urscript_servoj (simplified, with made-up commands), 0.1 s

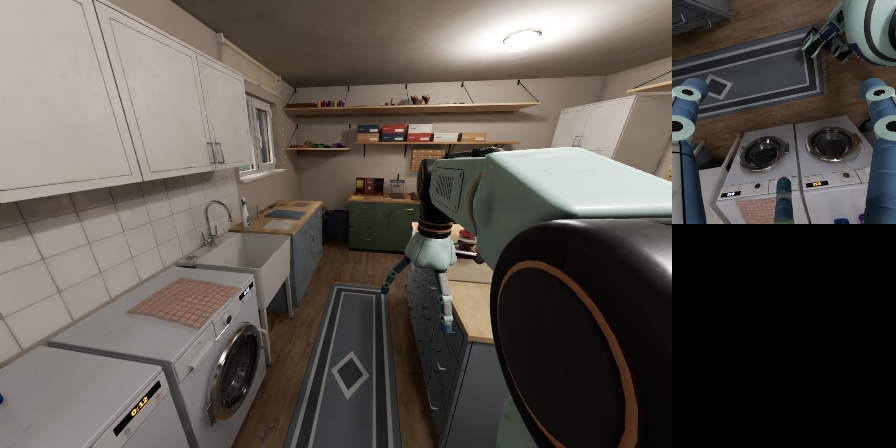R joints 48 -9 98 5 86 -138, 245 -242 406, 0 0 -100, 0 100 0, 142, tips 0 -82 147, 71 41 147, -71 41 147. Torso joints 300. Base. Head -38 19. Camera 45 154 715, 74 -58 -33, -62 -79 0
servoj([0.8418, -0.1494, 1.7173, 0.0816, 1.5025, -2.4155])
rq_move(0)
set_thumb([0.000, -0.082, 0.147])
set_index([0.071, 0.041, 0.147])
set_middle([-0.071, 0.041, 0.147])
set_torso([0.300])
set_base([0.000, 0.000, 0.0000])
set_head([-0.6661, 0.3373])

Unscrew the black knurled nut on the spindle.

servoj([0.8368, -0.1487, 1.7163, 0.0785, 1.5024, -2.4104])
set_base([0.062, 0.003, -0.0686])
